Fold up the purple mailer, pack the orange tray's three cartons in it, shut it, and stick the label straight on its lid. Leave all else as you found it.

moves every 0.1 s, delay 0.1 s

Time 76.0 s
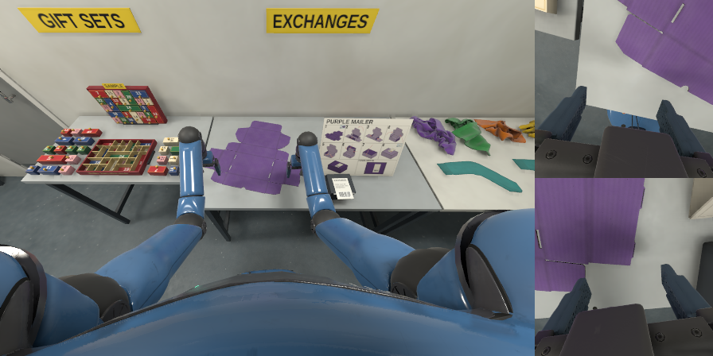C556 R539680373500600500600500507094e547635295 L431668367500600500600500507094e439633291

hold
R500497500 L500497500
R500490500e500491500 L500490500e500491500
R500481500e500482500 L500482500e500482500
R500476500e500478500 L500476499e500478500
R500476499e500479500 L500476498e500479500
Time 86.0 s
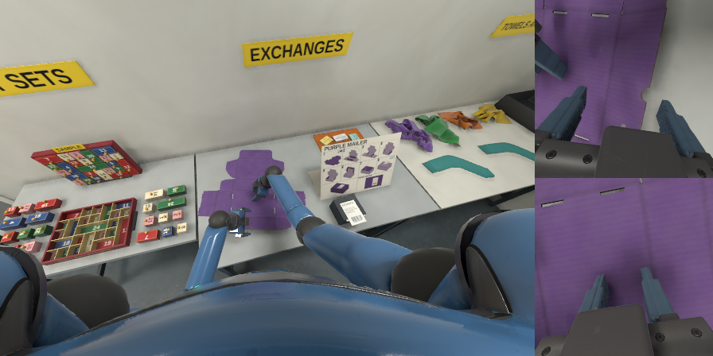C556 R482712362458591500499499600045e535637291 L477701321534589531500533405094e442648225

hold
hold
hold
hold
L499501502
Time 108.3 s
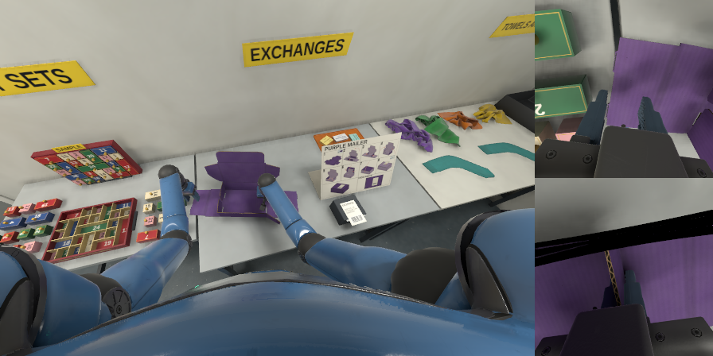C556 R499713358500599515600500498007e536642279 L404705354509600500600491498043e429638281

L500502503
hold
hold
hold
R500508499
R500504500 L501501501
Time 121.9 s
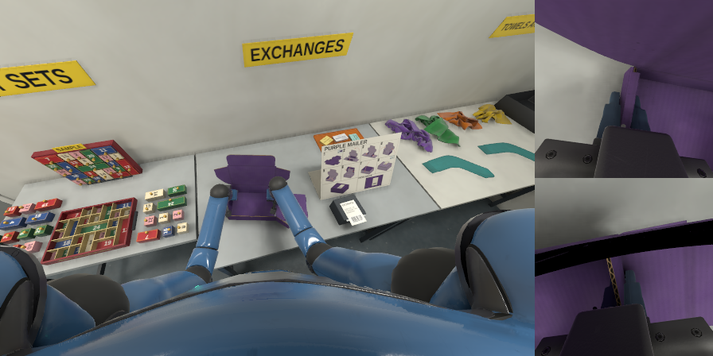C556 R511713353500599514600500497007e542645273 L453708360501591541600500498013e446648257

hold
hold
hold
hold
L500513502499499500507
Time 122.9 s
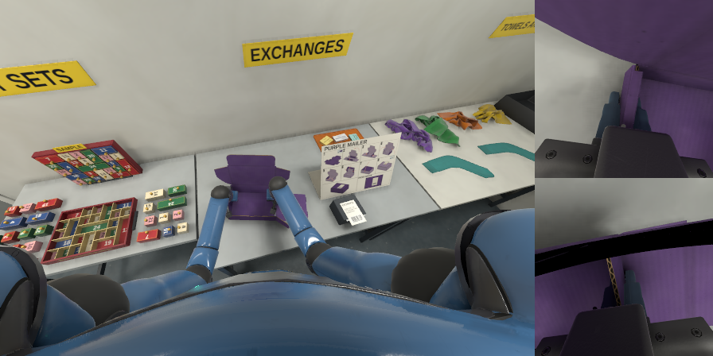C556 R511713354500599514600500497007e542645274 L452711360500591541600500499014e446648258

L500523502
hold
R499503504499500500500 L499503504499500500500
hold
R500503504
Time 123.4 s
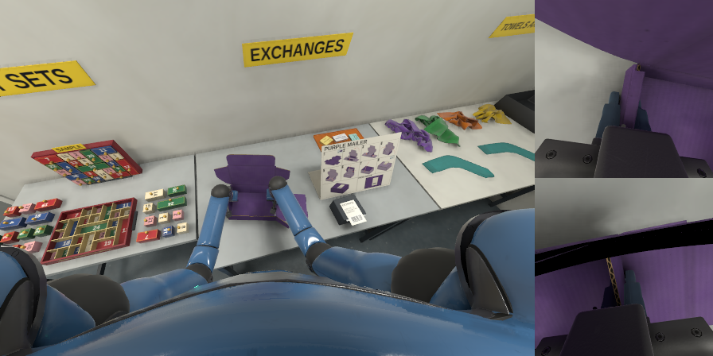C556 R511712353500599514600500497007e542645272 L452710359500592538600500498014e446647257

hold
L500505501
L500505501501500500490
L500508501
L500511501502500500500
L500515501
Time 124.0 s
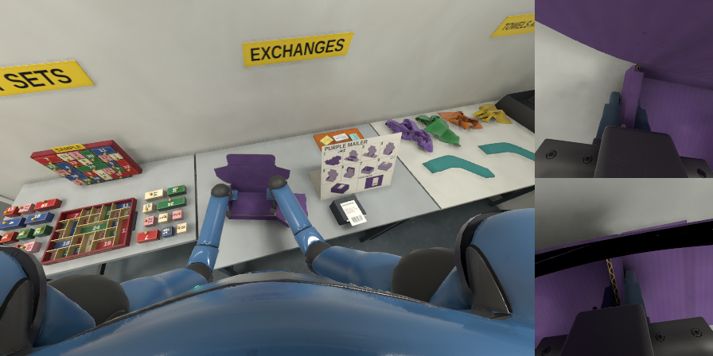C556 R511713353500599514600500497006e542645273 L452711360500592539600501498013e446647258

R500503500500500500510 L500518501503500499500
R499503501500500500506 L500520501
R499503501
hold
R500502502500499500510
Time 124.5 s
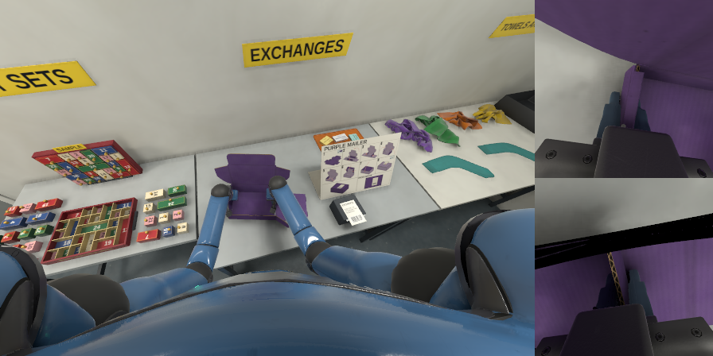C556 R511713354500599514600500497013e542645274 L452711361501592540600500498013e446647259

hold
R499502503499500500500
hold
hold
hold
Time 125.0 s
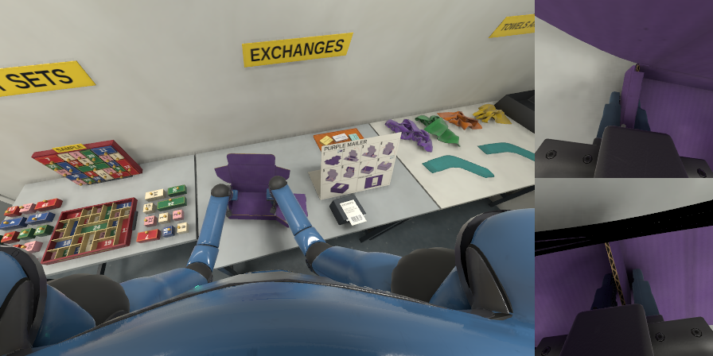C556 R511713354500599514600500497026e542645274 L452711361501592540600500498013e446647259

R500501503
R500488503
R500466503500500500489
R499454501
R499453497499500499482
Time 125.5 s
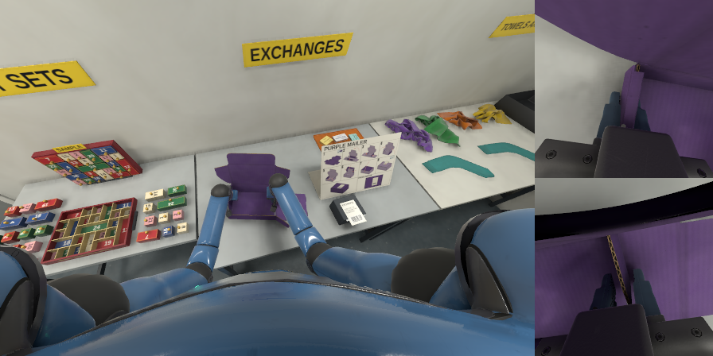C556 R511702354500599515600501497025e542646272 L452711361501592540600500498013e446647259

R496466483498499499500
R493485465497499500493
R492497453496500500500
R491501450496500500500
R491506454495500500500
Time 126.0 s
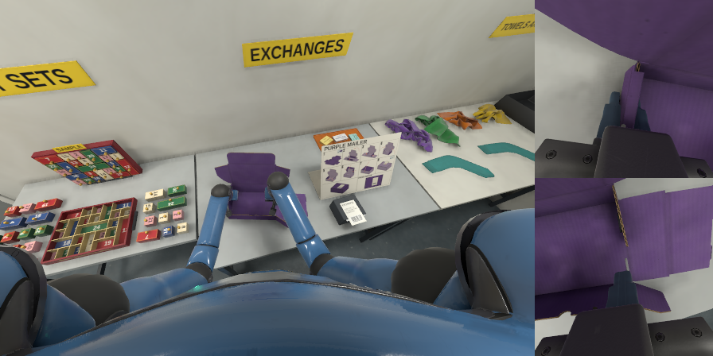C556 R508689336500599511600500498000e546648260 L452711361501592540600500498013e446647259

R492513460494500500500
R494522476493500500500
R496530496493500500500
R497525510495500500500
R499512516
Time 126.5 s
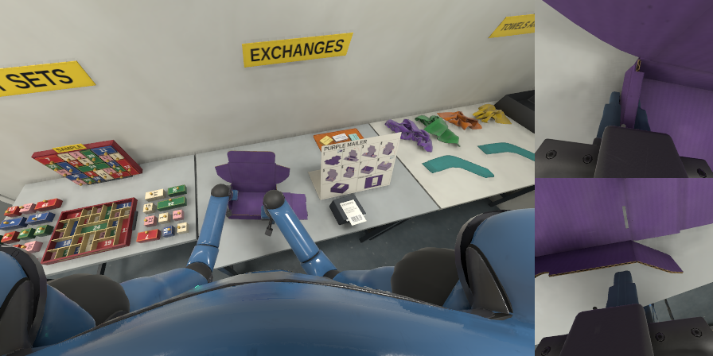C556 R505699321500600501600500498000e548649256 L452711361501592540600500498013e446647259

R500504514
hold
hold
hold
R506505498
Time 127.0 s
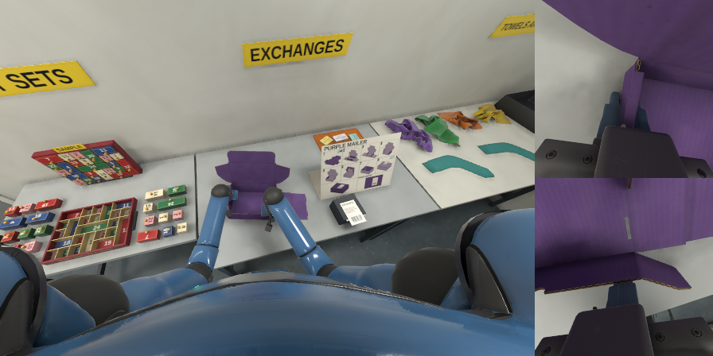C556 R505701325500600501600500498000e547649258 L452711361501592540600500498013e446647259

R518510490
R529514489
R535514495
R535511507
R532507518
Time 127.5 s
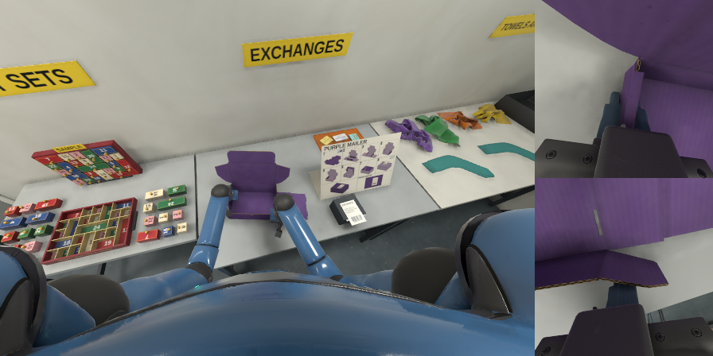C556 R519706321500600501600500498000e552649249 L452711361501592540600500498013e446647259

R520504528
R502502536
R485501537
R473501532
R466501524
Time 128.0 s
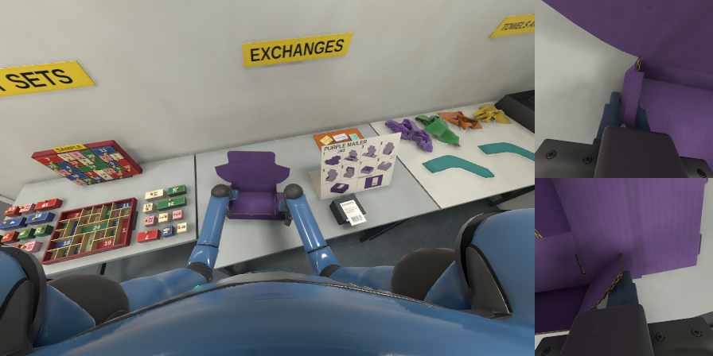C556 R522707335500600501600500498000e547648262 L452711361501592540600500498013e446647259

R462501519
R463501512
R465501504
R471502493
R478502483
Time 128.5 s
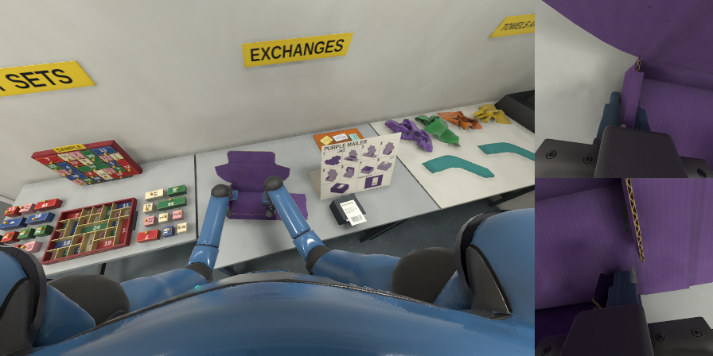C556 R503707341500600501600500498000e540646270 L452711361501592540600500498013e446647259

R487502484
R495501494499500500510
R503490508500500500509
R509473522503500500524
R519465525507500501500
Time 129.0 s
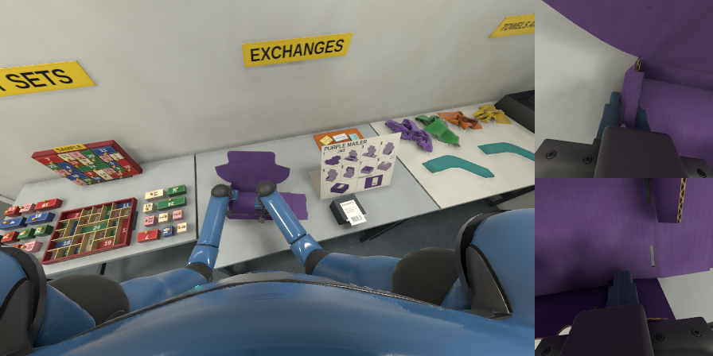C556 R499703337500600502600500498000e540646269 L452711361501592540600500498013e446647259

R529467520509500501538
R539479514507500502500
R546492513502500503520
R550501513498500504500
R552505512497499504500
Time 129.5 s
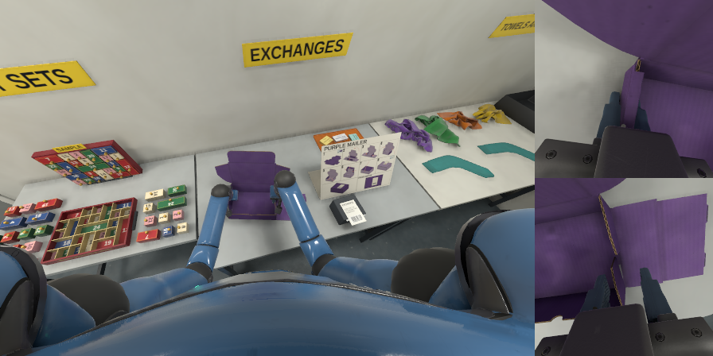C556 R519690345495599512600505498042e548648265 L452711361501592540600500498013e446647259

R551511510496499502500
R548519507494500501500
R540529505493500500500
R530539503494500500500
R517533502496500500500
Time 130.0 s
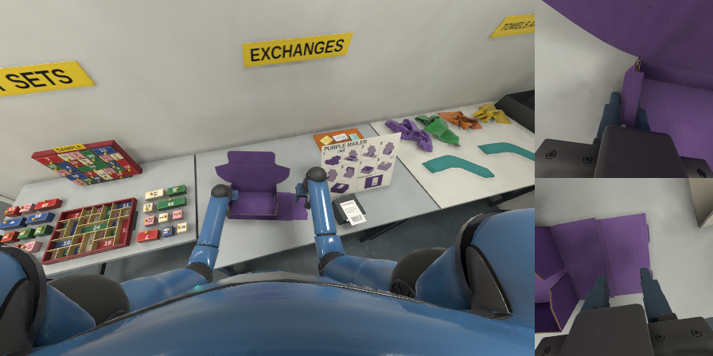C556 R545700348491600503600509499042e552647267 L452711361501592540600500498013e446647259

R506515502498500499500
hold
hold
hold
hold
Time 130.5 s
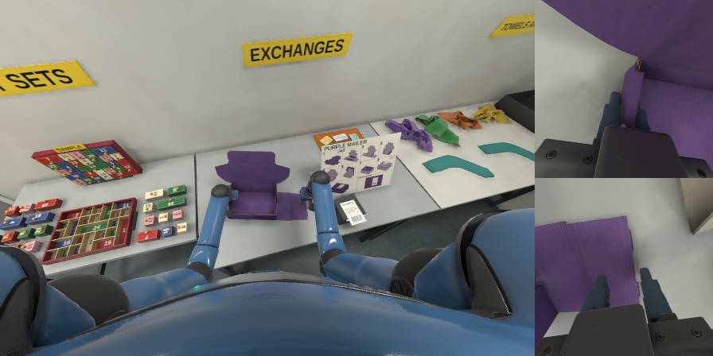C556 R548706347491600501600509498042e552647268 L452711361501592540600500498013e446647259

R499502504
R499503505
R498503506
R498503505
hold
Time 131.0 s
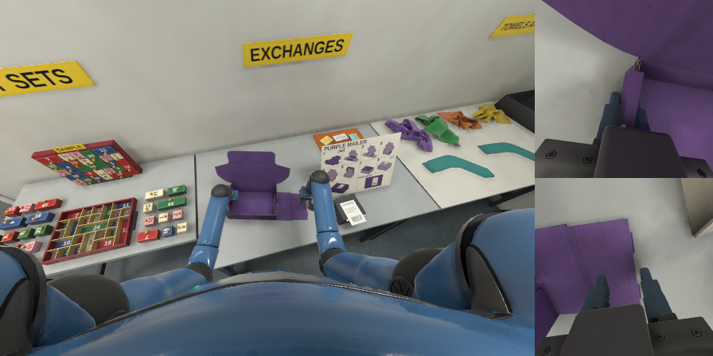C556 R548706348491600501600509498042e552647269 L452711361501592540600500498013e446647259

hold
hold
R499513501499501500500
R498522500
R498520500
R498512502
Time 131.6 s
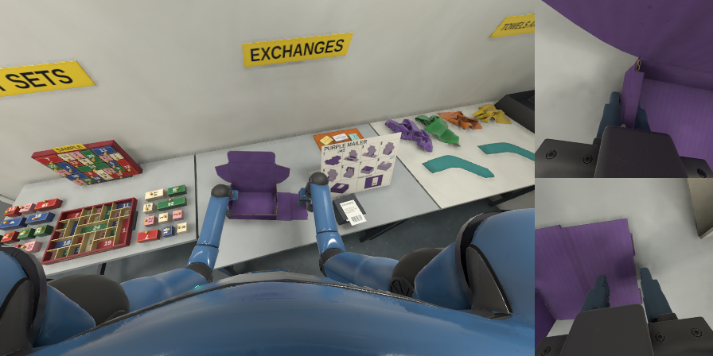C556 R547712348491600500600509497042e552647269 L452711361501592540600500498013e446647259

R498507503
R498504503
R494504503
R489504503
R490504503
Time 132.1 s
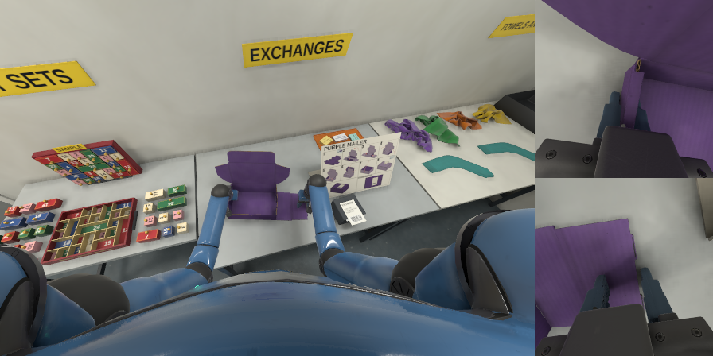C556 R546713348492600500600508497043e552647269 L452711361501592540600500498013e446647259

R494503502
R494498502
R493492502
R492486503
R490483503
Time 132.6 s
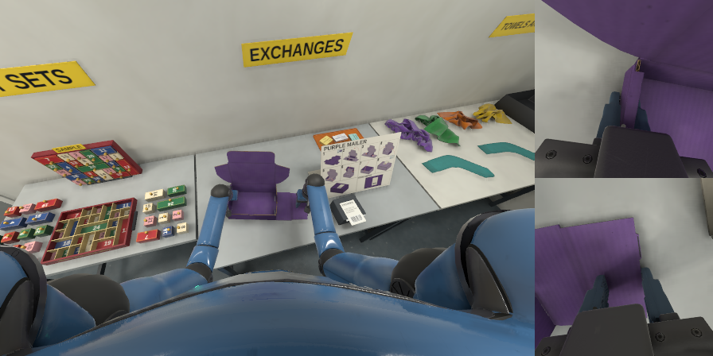C556 R545711348493600500600507497045e551647269 L452711361501592540600500498013e445647259

R486482503
R484482503
R481484503
R478487503
R475490503
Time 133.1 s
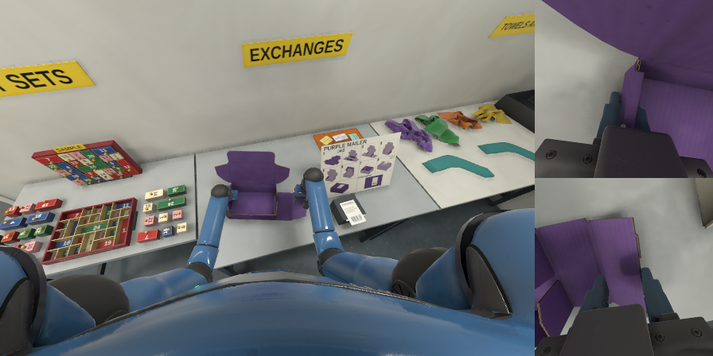C556 R540700348493600500600507497045e550647270 L452711361501592540600500498013e445647259

R475493503500500502485
R483499503
hold
R496506503
R500506503499499504485
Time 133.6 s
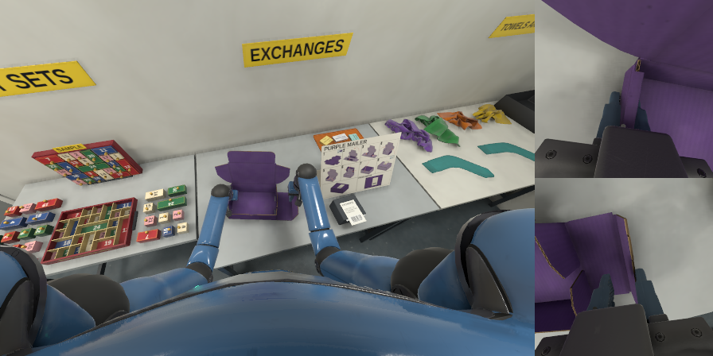C556 R533695348493600501600507497030e549647271 L452711361501592540600500498013e446647260

R514506503499499511500
R529506502500500518484
R536510502500500522500
R536514502500500523500
R530521502501500522500
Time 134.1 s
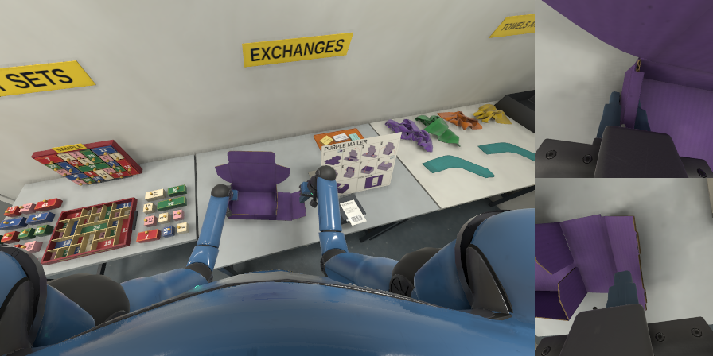C556 R546698347466594500594534498000e556647269 L452711361501592540600500498013e446647259

R521528502501500520500
R506530503500500514500
R494527503500501507500
R492517503500500502500
R496506502499500500500
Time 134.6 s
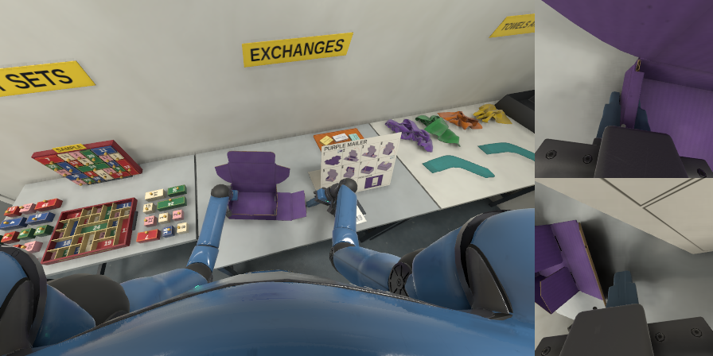C556 R551711347441581502581559498000e560645273 L452711361501592540600500498013e446647259

hold
hold
R490502503500500500500
R481503504
R478502504
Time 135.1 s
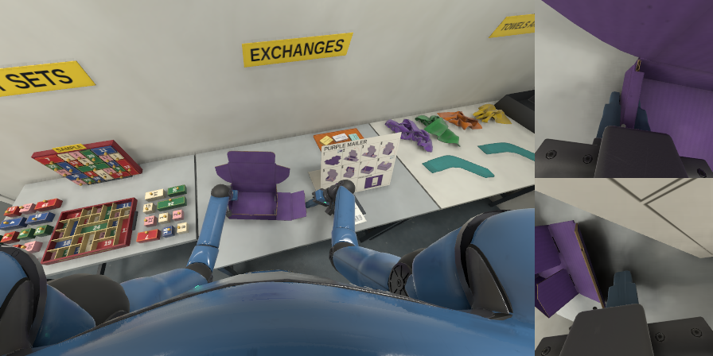C556 R548711347441581502581559498000e559646273 L452711361501592540600500498013e446647259

R478502504
R478502504
R479500504500500500514
R484492504502500500500
R489484504504500500534
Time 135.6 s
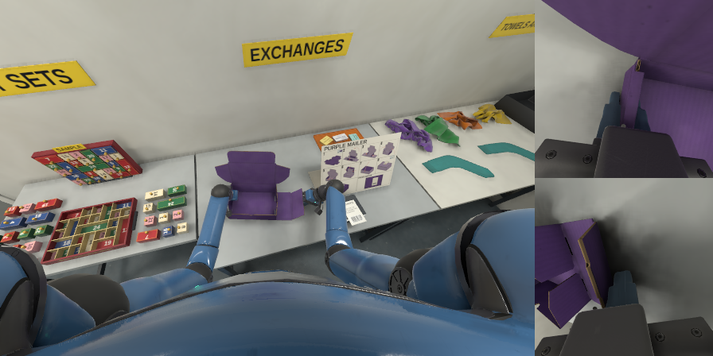C556 R537711348441581502581559498000e556646270 L452711361501592540600500498013e446647259

R491479507505500500500
R491478509505500500540
R489480511505500500540
R487483513505500500534
R483485514505500500500
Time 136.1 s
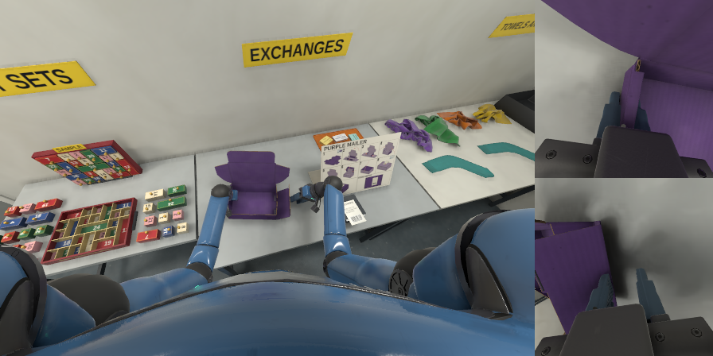C556 R532699351442581510581558504047e554647267 L452711361500592540600500498013e446647259

R479487513505500501500
R472489513504500501500
R467492513504501500500
R464496512505501498500
R465500510504501495500
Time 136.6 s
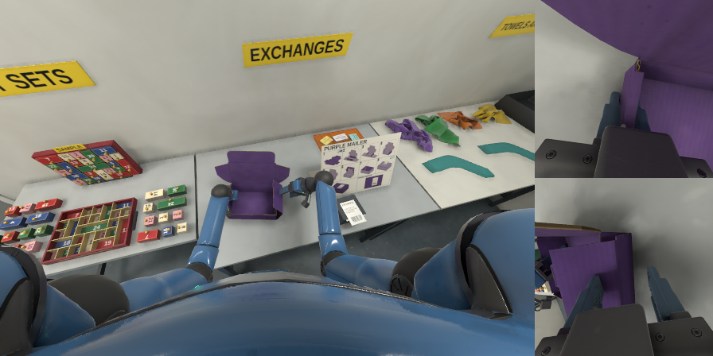C556 R518692356442580518581557509060e552647267 L452711361500592540600500498013e446647259

R473505507503502490497
R481509506503504486500
R488512505503505484500
R492513505503505483496
R496514504502505482500
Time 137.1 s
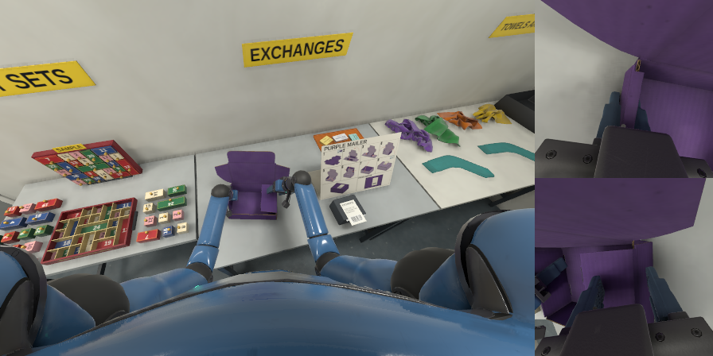C556 R507695358463589527593536508055e547647266 L452711361500591540600500498013e446647259

R498515504502505482500
R499517504504506483500
R501519505506506484485
R504522506505504487500
R506524506504502492490
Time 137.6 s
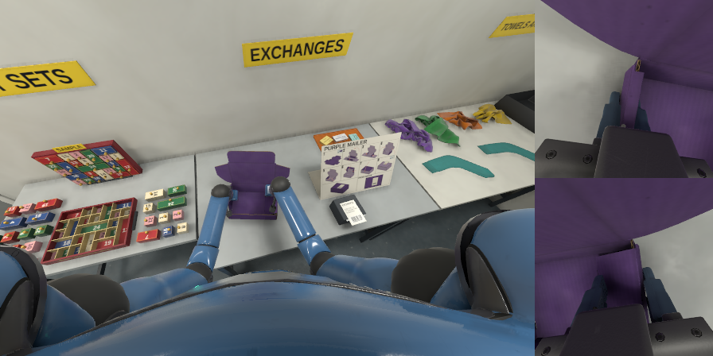C556 R507702359496593537600505499041e544647267 L452711361500591540600500498013e446647259

R509522506503501496481
R510519505502501499490
R506514505500501500490
R504508504499500500478
hold
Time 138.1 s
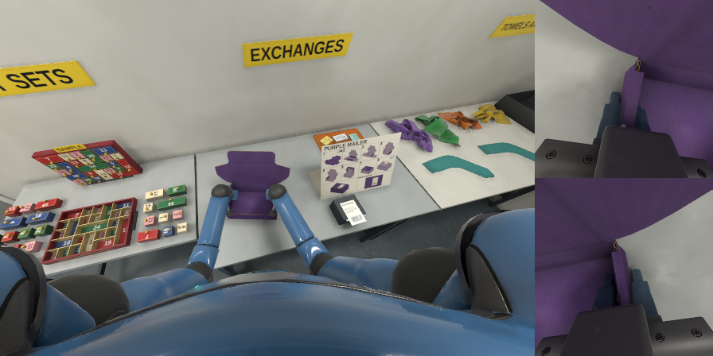C556 R511709360501591541600500497025e544647265 L453711361500591540600500498013e446647259

hold
hold
hold
hold
hold
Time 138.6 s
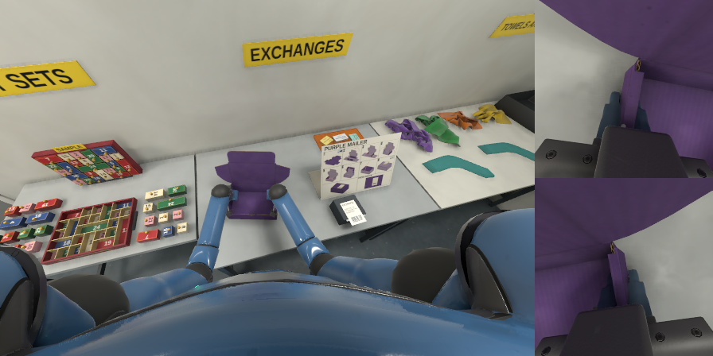C556 R511709360501591541600500497014e544647265 L452711361500591540600500498013e446647259

hold
hold
hold
hold
hold
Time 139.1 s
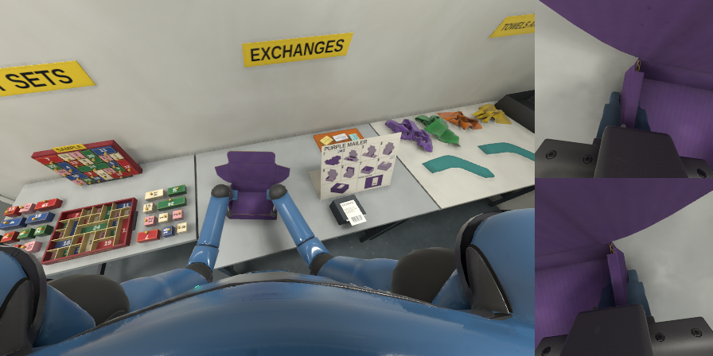C556 R511710360501591541600500498013e544647265 L452711361500591540600500498013e446647259

hold
hold
R500502503500500500507 L499519500502500499507
R500507503 L500521501
R500513502 L500523502
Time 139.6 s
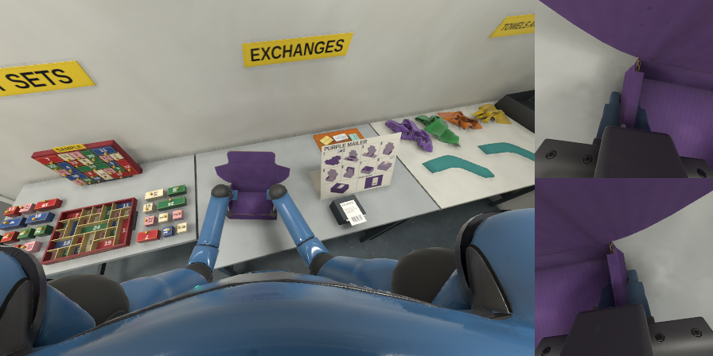C556 R511710360501591541600500498013e544647266 L452711361500591540600500498013e446647259

R500517502 L501524503501501499500
R500520502498500500507 L501526504
R500523502
R500524503500500500500
R500523503
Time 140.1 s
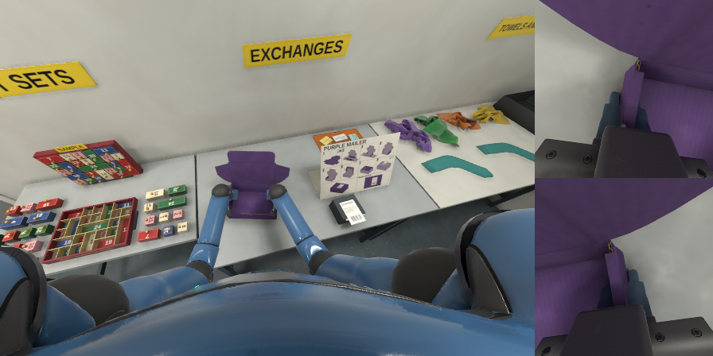C556 R511712362501592540600500497014e544647269 L452712363500591540600500498014e446647262

hold
hold
hold
L501525505502501499507
hold
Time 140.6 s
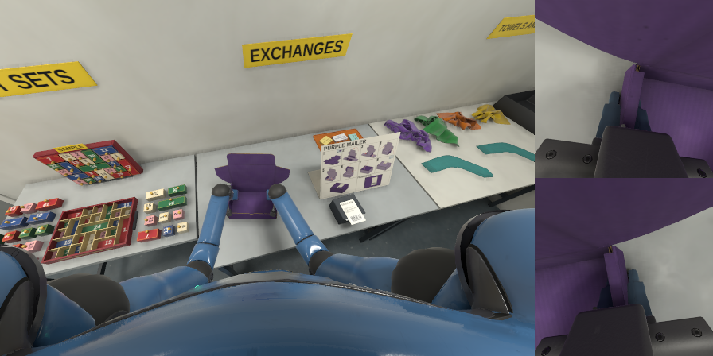C556 R511712362501592539600500497014e543647269 L452712363500592540600500498014e446647263

hold
hold
hold
hold
hold
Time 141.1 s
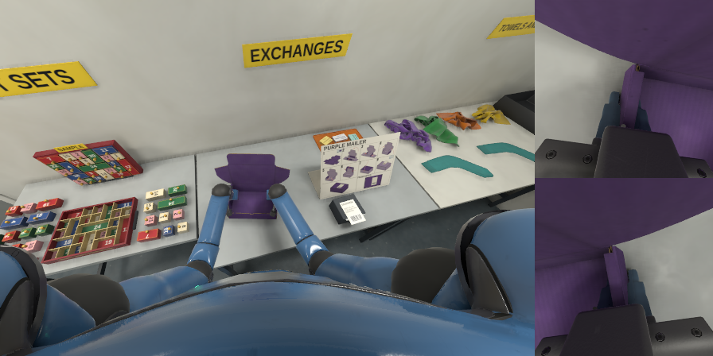C556 R511712362501592539600500497014e543647269 L452712363500592540600500498014e446647263

R500516504502500500490 L500519505502501499512
R500511504 L500514505
R500506504 L500509505
R500502504 L500501505503500500500
R500501504502500500500 L500483505
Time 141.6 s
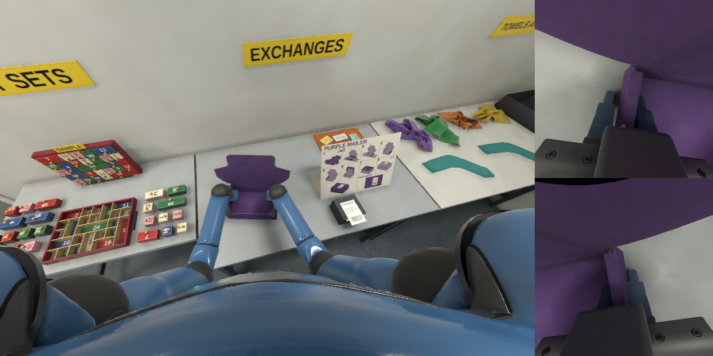C556 R511711359501592539600500497013e544647265 L453711360501592539600500497026e446647259

L499464504
L497453500502500500503
R503501499502500500500 L493453495501500500504
R514501495502498500500 L481466487
R526502491501495500500 L468480479
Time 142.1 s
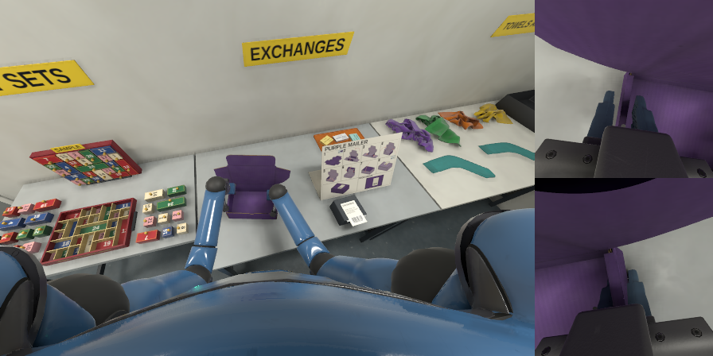C556 R512711359501592540600500497013e546647263 L450690359501591542600500498030e445648254

R532502490501494500500 L461487474
R533502490502494500500 L463490475
R533501489502494500500 L478495485
R533502489502494500500 L493500495
R533502490502494500500
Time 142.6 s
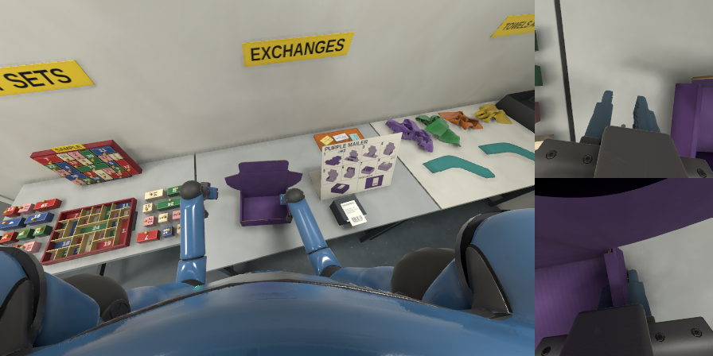C556 R530711353496592539600500509013e552649252 L434684348501591542600500498030e444649247

R534502490502494500500
R534502490502494500500
R533502490502494500500 L500500500
R533502489502495500500
R531502490502495500500
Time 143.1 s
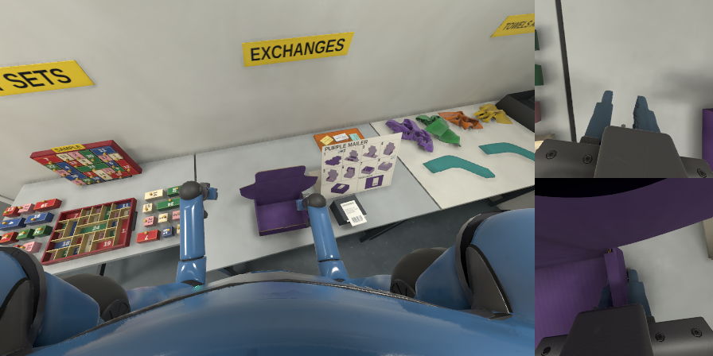C556 R548711347492592538598500519013e553649244 L434685348501591542600500498030e444649247

R519502494
R507502499502498500500
hold
hold
hold
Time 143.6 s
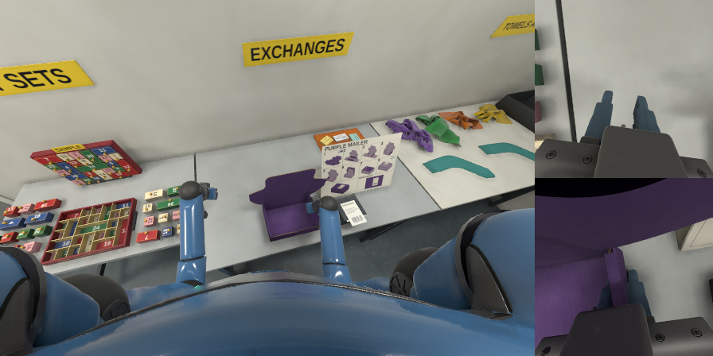C556 R554711345491592538597500523013e552649243 L434685348501591542600500498030e444649247

R500501501
L500500499
hold
L500500499
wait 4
R500501501
R500500501502499501513
hold
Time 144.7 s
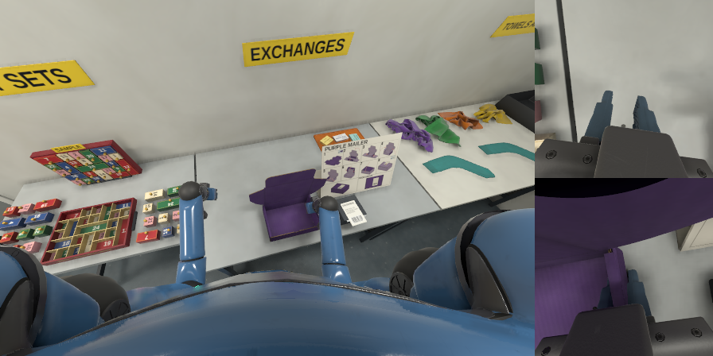C556 R554711344491592538597500523013e552649243 L434685348501591542600500498030e444649246

hold
R500500501502500500500
hold
hold
R499492500
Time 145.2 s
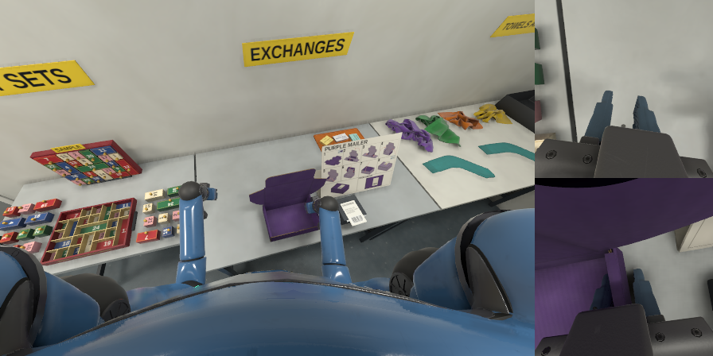C556 R554711345491592539597500523026e552649243 L434685348501591542600500498030e444649246

R499471500
R500454500501500500506
R502449499
R509452499501504501508
R523459499501511501500
